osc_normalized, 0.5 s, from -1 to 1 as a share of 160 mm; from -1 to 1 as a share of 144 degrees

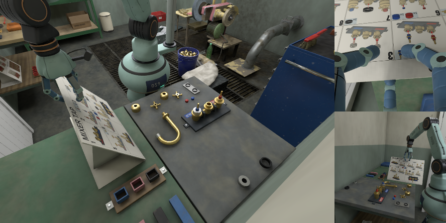R 280 -434 256, 0 -1 -100, 82 -57 1, 37, tips 0 -25 146, 23 13 147, -25 14 147. Base. Camera 792 -408 600, -57 39 -72, 57 82 0

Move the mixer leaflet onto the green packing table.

[0.000, 0.000, 0.007, 0.000, 0.000, 0.000, 0.37, 0.000, -0.031, 0.006, 0.018, 0.015, -0.001, -0.006, -0.001, -0.001, 0.000, 0.000, 0.000]
